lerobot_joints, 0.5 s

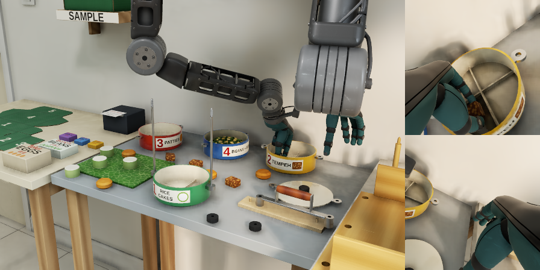R joints -33 14 -24 121 -22 -53 35, 301 -141 902, 0 0 -100, 100 0 0, 96, tips 15 -12 123, 21 106 124, 4 106 125, -13 107 122. L joints -3 13 -45 87 -21 -61 67, 362 68 792, -13 -3 -99, -97 -21 13, 14, tips 16 -26 124, 16 -66 125, 7 -44 69, -10 -41 61. Torso joints 565. Base. Camera -697 -626 1294, 68 66 -33, 70 -72 0
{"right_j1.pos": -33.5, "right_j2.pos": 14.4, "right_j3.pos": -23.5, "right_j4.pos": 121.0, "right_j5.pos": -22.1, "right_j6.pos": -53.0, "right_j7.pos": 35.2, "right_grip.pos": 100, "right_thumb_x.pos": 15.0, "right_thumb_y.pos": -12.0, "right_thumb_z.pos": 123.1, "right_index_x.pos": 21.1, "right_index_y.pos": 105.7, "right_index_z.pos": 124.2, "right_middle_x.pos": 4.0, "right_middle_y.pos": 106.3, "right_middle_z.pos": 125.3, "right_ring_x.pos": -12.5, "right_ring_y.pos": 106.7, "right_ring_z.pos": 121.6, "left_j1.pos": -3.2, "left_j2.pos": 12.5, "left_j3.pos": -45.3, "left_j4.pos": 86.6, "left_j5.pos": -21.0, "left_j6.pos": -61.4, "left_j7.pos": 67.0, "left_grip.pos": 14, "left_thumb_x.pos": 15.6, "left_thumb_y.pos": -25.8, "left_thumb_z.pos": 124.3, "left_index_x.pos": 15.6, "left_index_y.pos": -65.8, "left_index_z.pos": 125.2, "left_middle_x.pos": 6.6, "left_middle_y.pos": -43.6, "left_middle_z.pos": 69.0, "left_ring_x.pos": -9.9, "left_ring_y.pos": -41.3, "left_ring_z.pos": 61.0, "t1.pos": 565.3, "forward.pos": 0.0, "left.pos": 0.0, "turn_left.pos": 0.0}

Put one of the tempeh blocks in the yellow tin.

{"right_j1.pos": -33.5, "right_j2.pos": 14.4, "right_j3.pos": -23.5, "right_j4.pos": 121.0, "right_j5.pos": -22.1, "right_j6.pos": -53.0, "right_j7.pos": 35.2, "right_grip.pos": 100, "right_thumb_x.pos": 14.9, "right_thumb_y.pos": -12.0, "right_thumb_z.pos": 123.1, "right_index_x.pos": 21.1, "right_index_y.pos": 105.6, "right_index_z.pos": 124.3, "right_middle_x.pos": 3.9, "right_middle_y.pos": 106.3, "right_middle_z.pos": 125.3, "right_ring_x.pos": -12.6, "right_ring_y.pos": 106.7, "right_ring_z.pos": 121.6, "left_j1.pos": -3.6, "left_j2.pos": 13.0, "left_j3.pos": -45.0, "left_j4.pos": 89.1, "left_j5.pos": -20.5, "left_j6.pos": -63.0, "left_j7.pos": 66.1, "left_grip.pos": 16, "left_thumb_x.pos": 15.6, "left_thumb_y.pos": -24.8, "left_thumb_z.pos": 124.3, "left_index_x.pos": 15.6, "left_index_y.pos": -67.0, "left_index_z.pos": 125.3, "left_middle_x.pos": 6.5, "left_middle_y.pos": -43.5, "left_middle_z.pos": 69.4, "left_ring_x.pos": -9.8, "left_ring_y.pos": -40.9, "left_ring_z.pos": 61.7, "t1.pos": 565.4, "forward.pos": 0.1, "left.pos": -0.1, "turn_left.pos": 0.0}
